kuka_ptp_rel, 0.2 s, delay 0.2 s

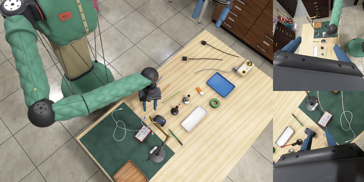R joints 88 19 -97 102 -120 93 114, 787 57 189, 41 -22 -89, -50 -86 -2, 44. L joints 81 58 -40 101 113 -88 129, 742 329 645, 27 -69 -67, -92 2 -39, 110. Torso joints 722. Camera 1061 -299 1292, -33 29 -90, 61 79 4

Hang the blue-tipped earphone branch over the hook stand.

R: PTP_REL {A1 -2.71, A2 -0.13, A3 -0.84, A4 -0.81, A5 0.27, A6 -1.55, A7 3.00}
